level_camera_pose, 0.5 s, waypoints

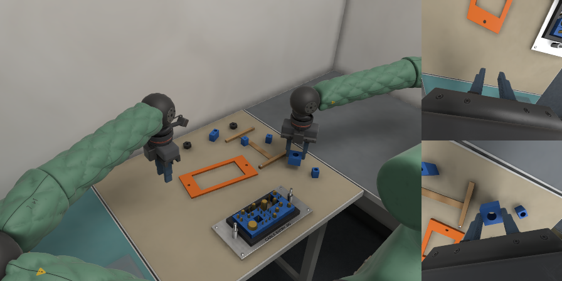R 274 793 948, 0 100 0, 96 0 -29, 41. L -138 700 756, 0 100 0, 60 0 -80, 29. Camera 1653, -1 61 79, 100 1 0
R568698487500600500596500471041 L466675439500600500560500420029

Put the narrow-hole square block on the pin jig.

R552686460500600500597500526031 L465675439500600500560500420029
